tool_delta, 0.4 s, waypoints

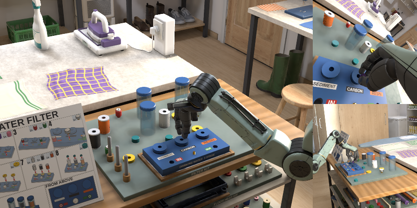R 96 824 1265, 0 100 1, -21 -1 98, 5, tips 20 44 148, 31 68 149, 8 69 150, -13 52 68. Base. Camera 927, 0 49 87, 100 0 0

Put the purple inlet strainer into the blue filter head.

R548425503502500500495t500508498i500498499m500494497r500499500 B500500500
